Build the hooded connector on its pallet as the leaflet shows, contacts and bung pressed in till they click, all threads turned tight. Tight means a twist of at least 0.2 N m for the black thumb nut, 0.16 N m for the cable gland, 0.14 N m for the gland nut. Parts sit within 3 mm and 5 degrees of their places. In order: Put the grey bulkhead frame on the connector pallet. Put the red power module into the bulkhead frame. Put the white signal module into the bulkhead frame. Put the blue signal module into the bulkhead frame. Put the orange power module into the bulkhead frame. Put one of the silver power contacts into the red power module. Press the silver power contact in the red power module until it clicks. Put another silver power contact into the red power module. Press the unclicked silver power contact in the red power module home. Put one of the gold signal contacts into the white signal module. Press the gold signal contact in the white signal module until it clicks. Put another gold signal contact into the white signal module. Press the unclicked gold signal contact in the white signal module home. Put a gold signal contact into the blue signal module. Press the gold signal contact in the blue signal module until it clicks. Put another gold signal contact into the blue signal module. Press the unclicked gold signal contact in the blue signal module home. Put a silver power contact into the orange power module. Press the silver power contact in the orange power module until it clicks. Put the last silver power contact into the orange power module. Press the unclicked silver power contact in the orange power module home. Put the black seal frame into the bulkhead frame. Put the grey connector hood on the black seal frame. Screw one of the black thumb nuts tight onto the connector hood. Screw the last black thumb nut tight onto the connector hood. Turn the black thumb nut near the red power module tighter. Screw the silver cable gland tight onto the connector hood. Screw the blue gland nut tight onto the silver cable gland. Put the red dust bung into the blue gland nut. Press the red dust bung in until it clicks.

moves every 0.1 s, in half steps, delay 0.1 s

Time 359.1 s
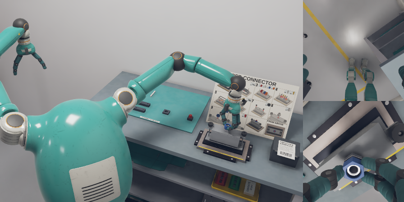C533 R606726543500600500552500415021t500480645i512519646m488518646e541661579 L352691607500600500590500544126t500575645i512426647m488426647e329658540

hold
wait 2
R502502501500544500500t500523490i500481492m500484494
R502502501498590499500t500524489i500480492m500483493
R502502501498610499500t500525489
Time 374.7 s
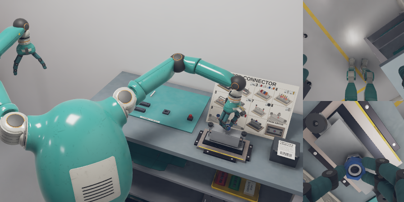C533 R606726543500600500408500460020t500482645i512519646m488518646e542663580 L352691607500600500590500544126t500575645i512426647m488426647e329658540

R502498496500612500500
R500498496498610499500
R500498496498610499500
R499498497498610499500
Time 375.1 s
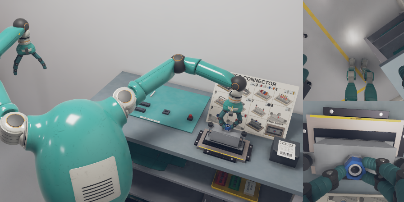C533 R606726543500600500413500549020t500482645i512520646m488518646e542665580 L352691607500600500590500544126t500575645i512426647m488426647e329658540

R499498497500610500500
R499498497500608500500
R499498497500608500500
R498498499498610499500
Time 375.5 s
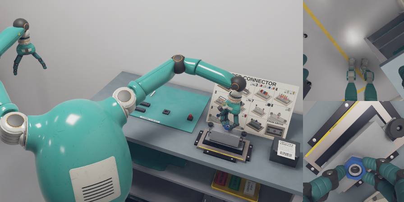C533 R606726542500600500475500597020t500482645i512520646m488518646e542665580 L352691607500600500590500544126t500575645i512426647m488426647e329658540

R498498499497610501500
R498498499500610500500
R498498499500610500500
R500498500498610499500
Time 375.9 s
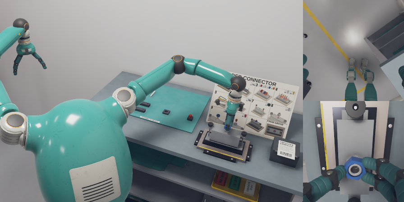C533 R606726542500600501553499585020t500482645i512520646m488518646e542666581 L352691607500600500590500544126t500575645i512426647m488426647e329658540

R500498500497610501500
R500498500498610499500
R502498501500610500500t500520492i500484494m500486495
R502498501500610500500t500507498i500494499m500495499
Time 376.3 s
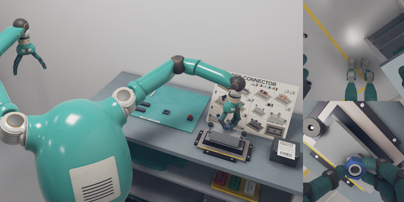C533 R605726543500600500598500519020t500482645i512519646m488518646e542666581 L352691607500600500590500544126t500575645i512426647m488426647e329658540

R502498501500602500500t500499500i500501500m500501500
R502498501498564499500t500499499i500502500m500502500
R500500500500524500500t500498499i500504500m500504500
Rt500498499i500505500m500505500
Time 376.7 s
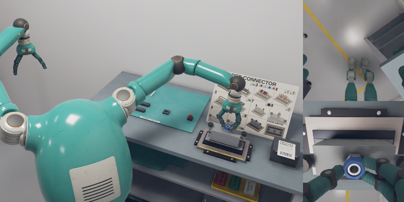C533 R605726543500600500592500462025t500478646i512521646m488519646e542667581 L352691607500600500590500544126t500575645i512426647m488426647e329658540

Rt500492500i500507500m500508500
Rt500492500
R500500500t500495500
Rm500502500
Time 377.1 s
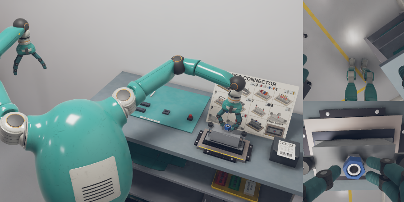C533 R605726543500600500592500461038t500472645i512527646m488526646e542667581 L352691607500600500590500544126t500575645i512426647m488426647e329658540

hold
R500500500500494500500
R500500500500458500500
R500500500500418500500
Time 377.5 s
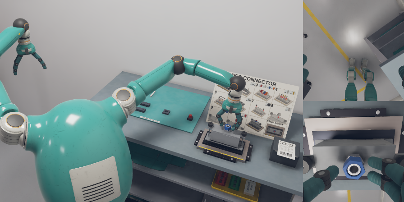C533 R605726543500600500596500473041t500470645i512528646m488528646e542667581 L352691607500600500590500544126t500575645i512426647m488426647e329658540

R500500500500400500500
R500500500500396500500
R501500498500396500500
R503500499502396501500
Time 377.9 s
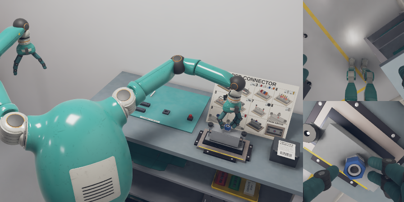C533 R605726543500600500589500546041t500470645i512528646m488528646e542666581 L352691607500600500590500544126t500575645i512426647m488426647e329658540

R503500499502396501500
R500500500500394500500e500490496
R500500500500396500500
R500500500500396500500
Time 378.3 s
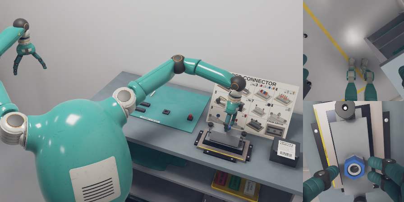C533 R606726543500600500540500592041t500470645i512528646m488528646e542665581 L352691607500600500590500544126t500575645i512426647m488426647e329658540

R503500499500396500500
R502500501502396501500
R500500500502396501500
R500500500500396500500
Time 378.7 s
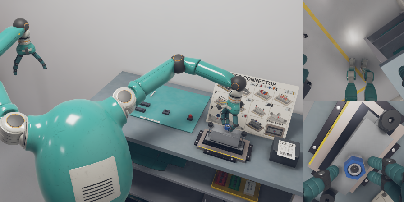C533 R606726543500600500465500594041t500470645i512528646m488528646e542665580 L352691607500600500590500544126t500575645i512426647m488426647e329658540

R499500502500396500500
R501500503500396500500
R502500501502396501500
R500500500502396501500
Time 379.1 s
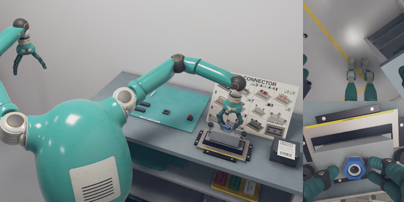C533 R606726543500600500406500534041t500470645i512528646m488528646e542664580 L352691607500600500590500544126t500575645i512426647m488426647e329658540

R500500500500396500500
R499500502500396500500t500504500i500496500m500497500
R499500502502396501500i500495500m500496500
R500500500502402501500t500504500m500496500
